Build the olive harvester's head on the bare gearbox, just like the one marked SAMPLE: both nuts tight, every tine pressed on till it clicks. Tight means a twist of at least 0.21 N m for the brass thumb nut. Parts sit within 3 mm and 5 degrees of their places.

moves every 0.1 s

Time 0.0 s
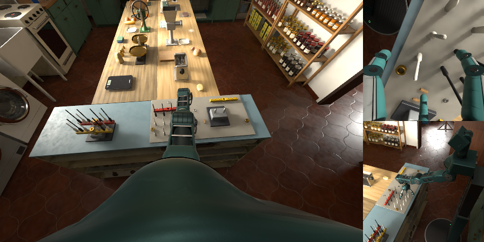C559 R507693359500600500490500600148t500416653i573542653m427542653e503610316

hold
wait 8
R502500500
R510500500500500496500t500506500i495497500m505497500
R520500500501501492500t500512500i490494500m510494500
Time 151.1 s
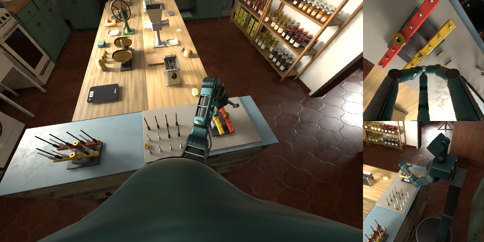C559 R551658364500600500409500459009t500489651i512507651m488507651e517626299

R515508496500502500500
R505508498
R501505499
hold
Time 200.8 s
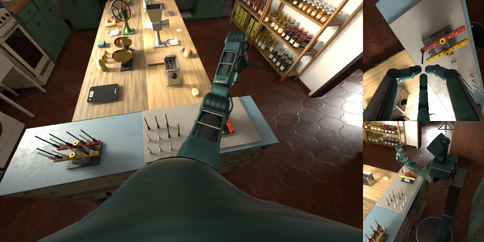C559 R565621389500600500425500433012t500485652i512507652m488507652e530590321

R477461484t500497500
R467472477499498500500i502501500
R460489472499498500500
R457502470499497500500
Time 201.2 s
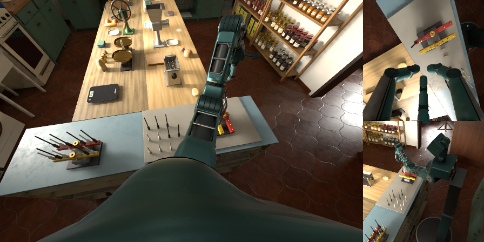C559 R552608380501600501427501431019t500482652i516509652m484509652e524595320

R457513470500497500500
R458519471501497499500
R459521471503497498500
R458521471505496497500
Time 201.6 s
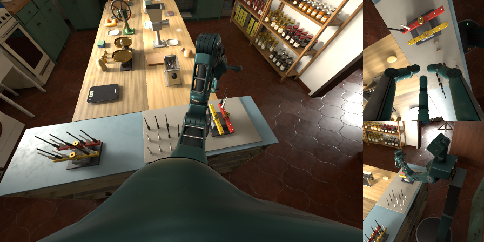C559 R534615367503600505431505428020t500482652i516509652m484509652e513612313

R458521470505496497500
R458522470504496497500
R460524471502497499500
R462527473501497500500
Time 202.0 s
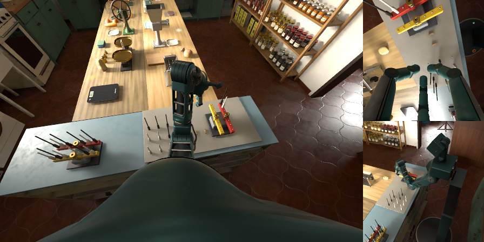C559 R517624355506599512435513425020t500482652i516509652m484509652e502626302

R464531475499498501500
R467535477498498501500
R473540481495499503500
R479544486492500504500
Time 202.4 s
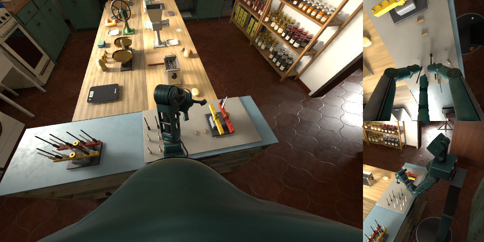C559 R503639345504599510437510423020t500482652i516509652m484509652e495636287

R487545492491501504500
R494541496493501503500
R498532499
R500523500
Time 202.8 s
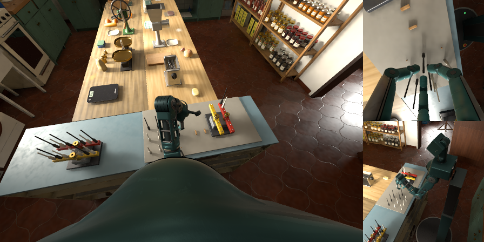C559 R499656342500600500436500423020t500482652i516509652m484509652e495640278

R500513500
R500505500
R500502500
hold
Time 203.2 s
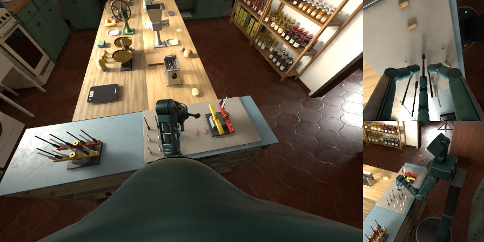C559 R499660342500600500436500423020t500482652i516509652m484509652e496641276

hold
hold
R499499500t500504500i496498500m504497500
R498499501
Rt500504500i496498500
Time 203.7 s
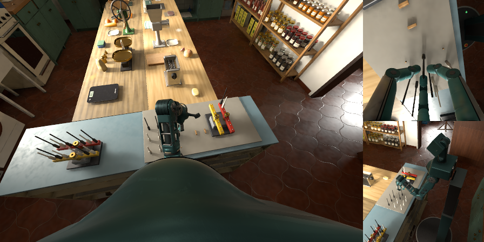C559 R498660342500600500436500423014t500485652i514508652m486508653e496641276

Rt500504500i496498500m505497500
Rt500504500i496498500m505497500
Rt500504500i496498500
Rt500504501i496497500m505497500
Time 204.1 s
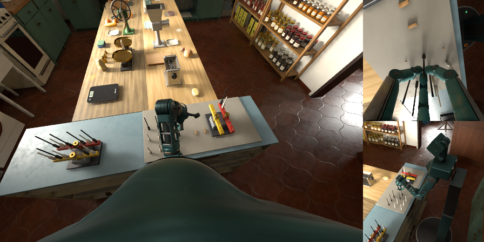C559 R498660343500600500436500423004t500489652i510506653m491505653e496641276

Rt500504501i496497500m505497500
Rt500501500i498499499m502499499
Rt500503497i494497496m506497496
Rt500507495i490494493m510494493
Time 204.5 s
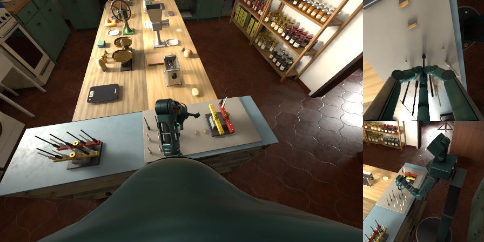C559 R498660343500600500436500423002t500490653i509505653m493504653e496641277

Rt500508495i489493493m512493492
Rm511494493
R501495500
R501487500
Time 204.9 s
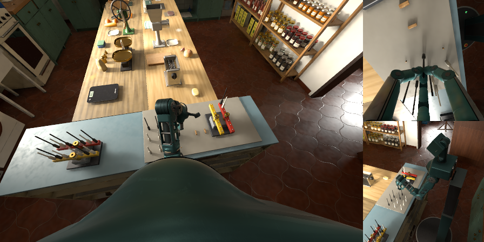C559 R498658343500600500436500423000t500491652i508505652m494504652e496641277

R506482507
R514480517
R522481526
R529483533
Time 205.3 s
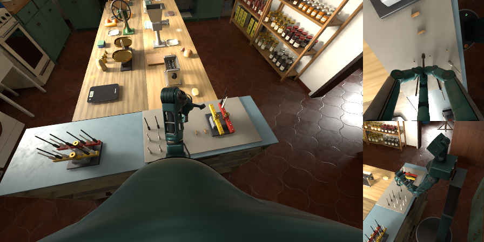C559 R505650351500600500436500423000t500491652i508505652m494504652e497637286

R533484536500501500500
R534484536
R536484534500501500500
R538484530
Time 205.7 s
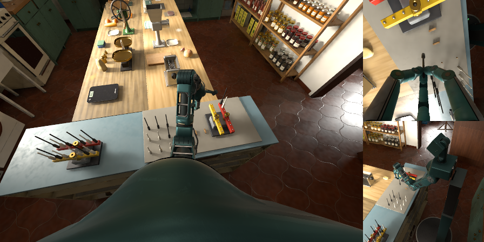C559 R521643366500600499435499424000t500491652i508505652m494504652e504628300

R541484525501501500500
R544484520
R547485514501502499500
R548485509
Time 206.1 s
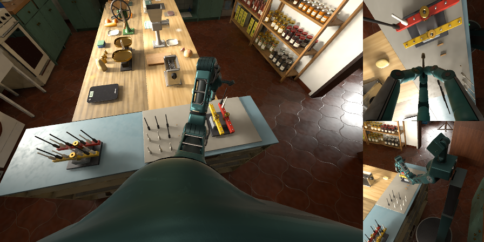C559 R540637374500600499433499425000t500491652i508505652m494504652e514618308

R548485505
R549485502501501500500
R547488501
R542491500
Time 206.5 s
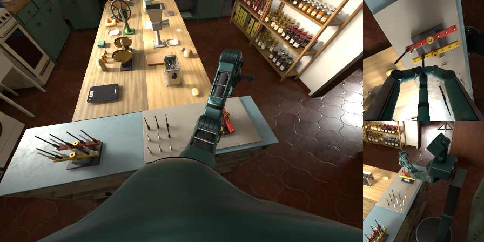C559 R561631375500600500433499426000t500491652i508505652m494504652e527610311

R533497500
R521504500
R510507500
R503506500
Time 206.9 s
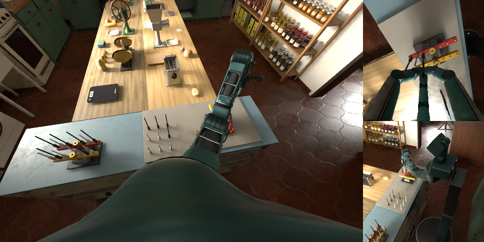C559 R569633375500600500433500426000t500491652i508505652m494504652e532608310

hold
hold
R500500500
hold
hold
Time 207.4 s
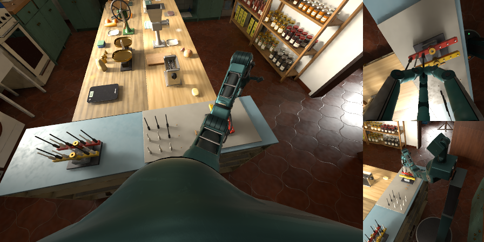C559 R569633375500600500433500426000t500491652i508505652m494504652e532608310

R499504499
R498507498
R499507498
R500505499
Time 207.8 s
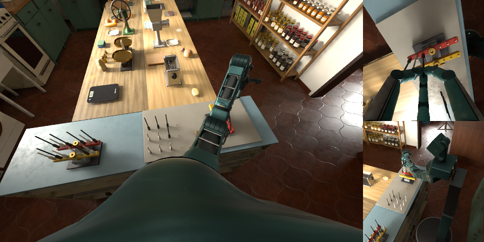C559 R568636374500600500433500426000t500491652i508505652m494504652e532610309

R500505500
R500506500
R500506500i490493494m510494494
R500506500i490493494
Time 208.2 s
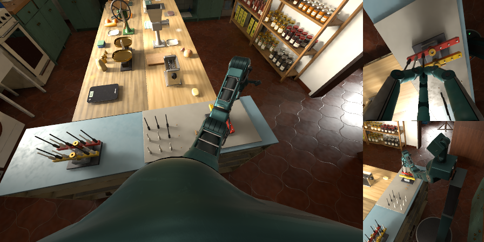C559 R568638374500600500433500426000t500491652i508505652m494504652e531611308

R500504500i490493494
R499504499i490493494
Ri490493494
Ri491493494
Ri491493494
Ri491493494
Rt500506497i493495496m507495496
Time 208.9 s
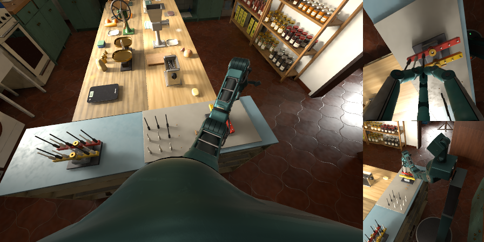C559 R569639374500600501433501426000t500491652i508504652m494504652e531611308

R500500500t500502499i498498499m503498499
R500497500t500499500i501500500m499500500
R499489500t500499500i501501500m499501500
R499478500t500498500i501501500m498501500
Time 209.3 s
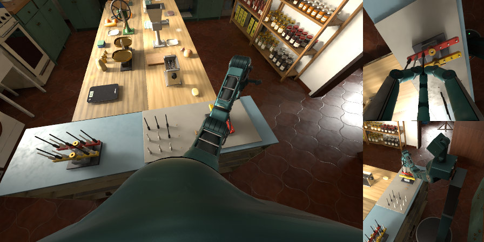C559 R568636374500600500433500426004t500489652i509505653m492504653e531610308

R497465500t500498499i502501499m498501499
R493457498t500494500i505503500m494504500
R483455496t500494500i506503500m493504500
R471459493
